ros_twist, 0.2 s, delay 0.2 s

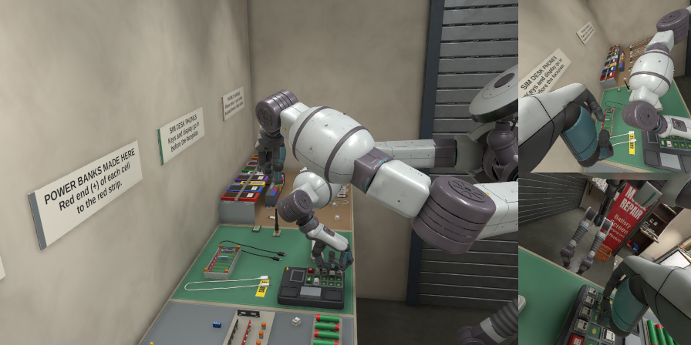R 629 162 58, 0 0 -100, -99 10 0, 1, tips 25 42 134, 27 70 136, 9 56 78. L 799 247 383, 0 0 -100, -50 87 0, 10, tips 24 -37 133, 26 -80 136, 9 -55 93. Base. Camera 599 1330 773, 20 -93 -31, -98 -20 -4

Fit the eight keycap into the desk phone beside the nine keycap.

right_twist: {linear: {x: 0.001, y: 0.004, z: -0.036}, angular: {x: 0.01, y: -0.01, z: 0.04}}
right_gripper: {position: 0.000}
right_thumb: {thumb_x: 0.000, thumb_y: 0.000, thumb_z: 0.000}
right_index: {index_x: 0.000, index_y: 0.000, index_z: 0.000}
right_middle: {middle_x: 0.000, middle_y: 0.000, middle_z: 0.000}
left_twist: {linear: {x: 0.000, y: 0.000, z: 0.000}, angular: {x: 0.00, y: 0.00, z: 0.00}}
left_gripper: {position: 0.010}
left_thumb: {thumb_x: 0.000, thumb_y: 0.000, thumb_z: 0.000}
left_index: {index_x: 0.000, index_y: 0.000, index_z: 0.000}
left_middle: {middle_x: 0.000, middle_y: 0.000, middle_z: 0.000}
cmd_vel: {linear: {x: 0.000, y: 0.000}, angular: {z: 0.00}}
